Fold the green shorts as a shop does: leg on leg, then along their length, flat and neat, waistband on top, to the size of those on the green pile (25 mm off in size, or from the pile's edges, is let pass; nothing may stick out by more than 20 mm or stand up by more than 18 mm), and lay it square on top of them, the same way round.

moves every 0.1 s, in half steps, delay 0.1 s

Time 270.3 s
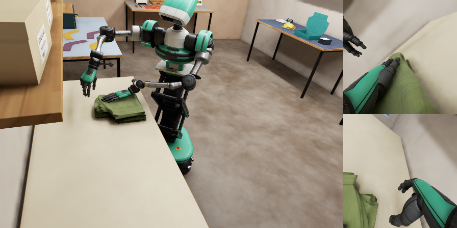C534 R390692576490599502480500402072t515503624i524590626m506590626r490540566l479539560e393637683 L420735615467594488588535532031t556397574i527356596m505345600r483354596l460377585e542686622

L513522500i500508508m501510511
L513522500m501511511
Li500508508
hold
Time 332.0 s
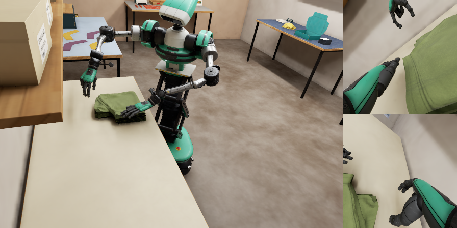C534 R390692576490599502480500402072t515503624i524590626m506590626r490540566l479539560e393637683 L458726563471595485584532543028t556396574i526359600m505347602r482355597l460377585e571660599

L458512459498496501500
L465510464498496501500
L475512474
L484514482498498501500
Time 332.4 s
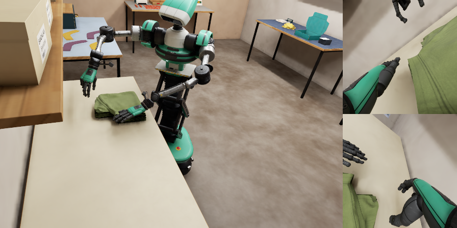C534 R390692576490599502480500402072t515503624i524590626m506590626r490540566l479539560e393637683 L450728555471594484583533545028t556396574i526359600m505347602r482355597l460377585e557659600

L490514490
L495516496
L496518498
L496520498
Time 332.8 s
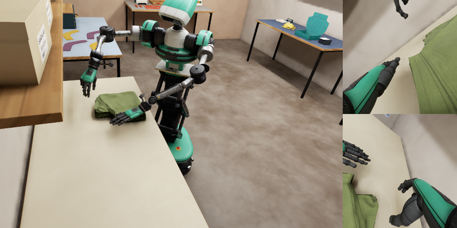C534 R390692576490599502480500402072t515503624i524590626m506590626r490540566l479539560e393637683 L446731551471594483582534546028t556396574i526359600m505347602r482355597l460377585e551660601

L498520497
L497518500
L498518501
L498518501
